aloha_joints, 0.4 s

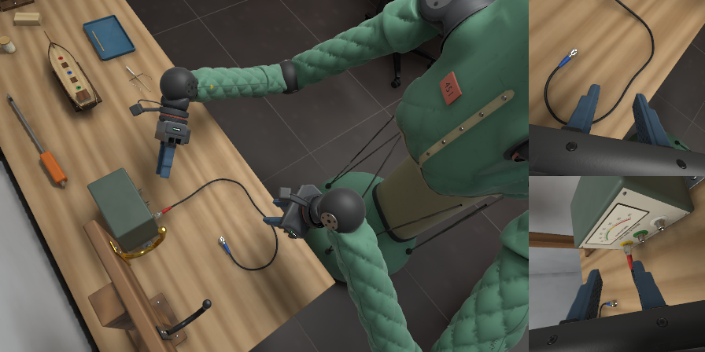R joints 29 22 -20 107 -114 73 32, 815 -75 113, 36 78 -51, 23 -60 -76, 38. L joints 32 39 -40 140 -134 93 25, 579 88 122, 42 -38 -83, -68 -74 -1, 41. Torso joints 621. Camera 764 326 897, -22 -39 -90, -96 26 12
[0.565, 0.679, -0.692, 2.437, -2.331, 1.619, 0.429, 0.37, 0.511, 0.375, -0.342, 1.860, -1.988, 1.280, 0.559, 0.35, 0.621]

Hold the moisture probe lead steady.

[0.510, 0.626, -0.797, 2.371, -2.455, 1.578, 0.424, 0.34, 0.501, 0.321, -0.392, 1.772, -2.035, 1.221, 0.513, 0.32, 0.622]
